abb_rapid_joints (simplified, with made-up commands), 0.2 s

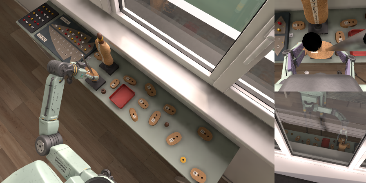R joints -105 73 58 88 -82 -91 24, 555 534 126, 52 4 -85, 3 -100 -3, 96. Torso joints 610. Base. Camera 400 -32 1006, 27 29 -92, 70 -71 -2
MoveAbsJ [-105.5,73.5,57.6,87.9,-81.5,-90.7,23.6], v10, fine, tool0;
g_MoveTo 96.5;
Set_torso [610.5];
Set_base [0.0,0.0,0.0];

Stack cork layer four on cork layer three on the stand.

MoveAbsJ [-108.0,73.8,56.3,88.9,-82.8,-93.3,24.7], v200, fine, tool0;
